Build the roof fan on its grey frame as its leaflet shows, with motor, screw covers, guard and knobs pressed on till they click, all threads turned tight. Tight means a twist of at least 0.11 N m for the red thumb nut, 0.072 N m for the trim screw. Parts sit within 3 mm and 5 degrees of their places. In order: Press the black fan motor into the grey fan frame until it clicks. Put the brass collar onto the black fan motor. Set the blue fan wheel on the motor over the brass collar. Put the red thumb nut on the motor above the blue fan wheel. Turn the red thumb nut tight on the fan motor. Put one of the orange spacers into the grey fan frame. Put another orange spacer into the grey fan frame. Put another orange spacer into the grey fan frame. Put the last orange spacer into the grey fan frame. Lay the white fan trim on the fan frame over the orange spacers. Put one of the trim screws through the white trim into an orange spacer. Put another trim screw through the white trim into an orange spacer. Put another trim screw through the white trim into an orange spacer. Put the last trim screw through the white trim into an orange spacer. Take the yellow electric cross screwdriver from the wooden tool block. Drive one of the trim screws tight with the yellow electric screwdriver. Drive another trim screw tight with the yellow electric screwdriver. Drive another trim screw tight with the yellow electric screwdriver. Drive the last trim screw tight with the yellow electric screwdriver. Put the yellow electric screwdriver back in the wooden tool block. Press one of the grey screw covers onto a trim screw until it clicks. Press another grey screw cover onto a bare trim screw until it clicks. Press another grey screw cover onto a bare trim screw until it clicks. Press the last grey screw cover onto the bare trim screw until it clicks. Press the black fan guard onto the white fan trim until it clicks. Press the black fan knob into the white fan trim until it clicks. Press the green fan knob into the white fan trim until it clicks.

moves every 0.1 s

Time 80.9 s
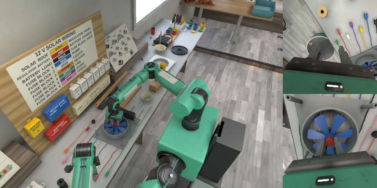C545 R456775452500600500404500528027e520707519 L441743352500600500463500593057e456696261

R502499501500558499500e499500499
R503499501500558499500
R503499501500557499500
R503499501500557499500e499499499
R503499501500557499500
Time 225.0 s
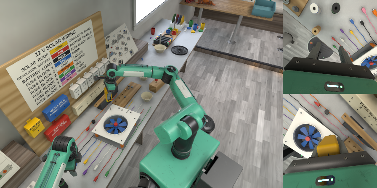C545 R443737484476597491462499593042e548696494 L421732353499600500489500599057e411695263

hold
hold
hold
hold
hold
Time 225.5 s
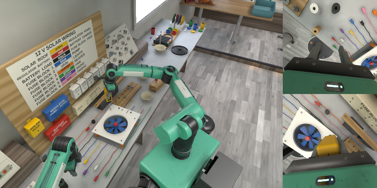C545 R442737484477597491460499592042e547696494 L421732353499600500489500599057e411695263

hold
hold
R501503501
R501500501499502501500
R501499500499500501500
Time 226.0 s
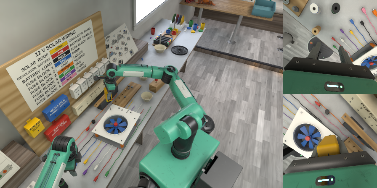C545 R443737484477597491461499592042e547697494 L421732353500600500489500599057e411696263

R501497500499497501500
R501488500e498493498
R501476499
R502466499
R503465503
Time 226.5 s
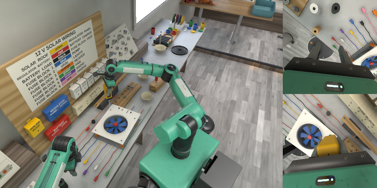C545 R443728484476596489458500591042e547693493 L421732353499600500489500599057e411696263

R507468521501504500500
R511473541500509500500
R516483557500514500500e510494502
R519493565500516500500e510497503
R520498567500516500500e507502503
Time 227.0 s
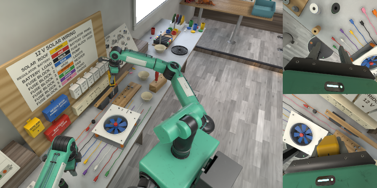C545 R449719509475597494477500597042e551688493 L421732354499600500489500599057e411695263

R521499567500516500500e505502501
R525499565501516500500e506501501
R530498563501516500500e507501501
R537498559501516500500e511503503
R544499555501516500500e516502505
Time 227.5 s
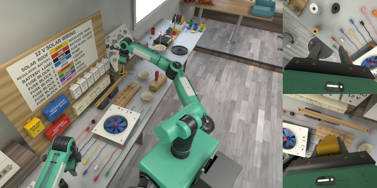C545 R465719542474597501506500600042e556689495 L421732354500600500489500599057e411696263

R550499550501516500500e523502506
R555498545500515500500e527503506
R558498539500515500500e531503506
R561498535500514500500e535503505
R563498530500513500500e538503504
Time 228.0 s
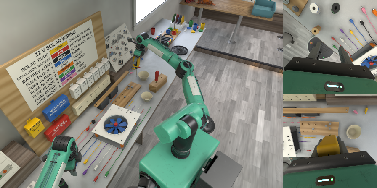C545 R494719564475596508532500595042e573690499 L421732354500600500489500599057e411696263

R565498527500512500500e538503503
R565498525500512500500e537503501
R565498524500512500500e534503500
R565499524500512500500e531503499
R565500523500512500500e529504498
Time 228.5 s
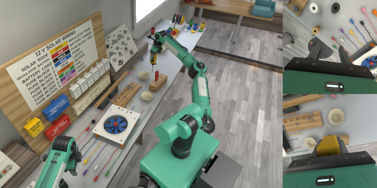C545 R528720577477596513552501585042e594692499 L421732354499600500489500599057e411696263

R559509521500511500500e526508498
R550519518501510499500e523512498
R531527511501506499500e516512499
R512527503
R501517498500500500500
